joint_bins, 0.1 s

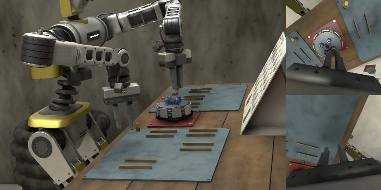R joints 105 70 -120 140 -98 76 -51, 284 -242 62, 0 0 -100, -86 -51 0, 28. L joints 104 19 -104 102 -79 79 39, 397 23 121, 0 0 -100, 67 75 0, 12. Torso joints 392. Base. Camera 801 -1585 471, -31 93 -22, 95 29 -10

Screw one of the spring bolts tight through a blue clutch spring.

128 128 128 128 128 128 128 64 128 128 128 128 128 128 128 18 128 128 128 128
